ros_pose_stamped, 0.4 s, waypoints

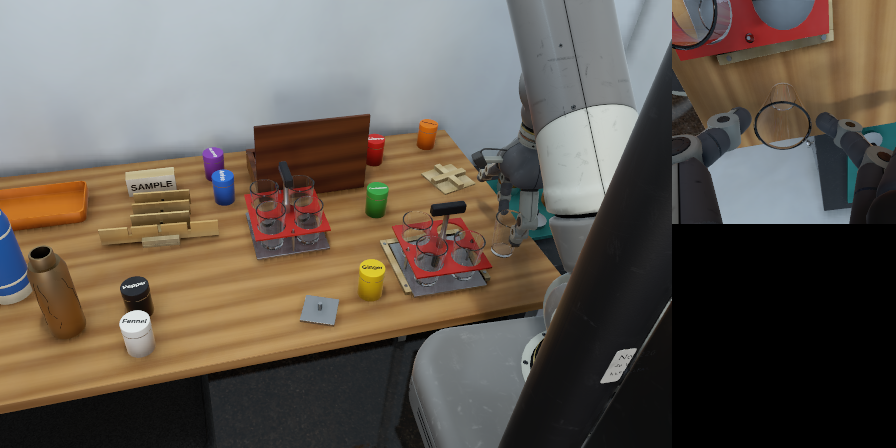R 508 -150 81, 0 0 -100, 98 -18 0, 68, tips 0 -47 176, 30 125 157, 0 45 178, -30 124 157. Base. Camera -257 376 761, 75 -18 -64, -20 -98 4
pose: {position: {x: 0.5079, y: -0.1495, z: 0.0809}, orientation: {x: 0.769, y: 0.640, z: 0.002, w: 0.001}}
gripper: {position: 0.0680}
thumb: {thumb_x: 0.0000, thumb_y: -0.0467, thumb_z: 0.1758}
index: {index_x: 0.0303, index_y: 0.1246, index_z: 0.1571}
middle: {middle_x: 0.0000, middle_y: 0.0446, middle_z: 0.1780}
ring: {ring_x: -0.0303, ring_y: 0.1243, ring_z: 0.1574}
base: {forward: 0.0000, left: 0.0000, turn_left: 0.000}

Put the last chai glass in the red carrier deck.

pose: {position: {x: 0.5081, y: -0.1495, z: 0.0811}, orientation: {x: 0.769, y: 0.640, z: 0.002, w: 0.002}}
gripper: {position: 0.0539}
thumb: {thumb_x: 0.0000, thumb_y: -0.0395, thumb_z: 0.1759}
index: {index_x: 0.0303, index_y: 0.1242, index_z: 0.1574}
middle: {middle_x: 0.0000, middle_y: 0.0361, middle_z: 0.1781}
ring: {ring_x: -0.0303, ring_y: 0.1240, ring_z: 0.1577}
base: {forward: -0.0001, left: 0.0000, turn_left: 0.000}
